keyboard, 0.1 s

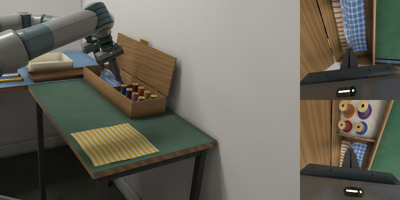R -119 539 1616, 32 93 20, -79 37 -48, 2. L -220 538 1781, 32 93 19, -79 37 -48, 2. Base. Camera 1382, 3 37 93, 100 -8 0

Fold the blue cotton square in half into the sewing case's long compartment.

R> d3 f4 w2 L> d2 f5 w2
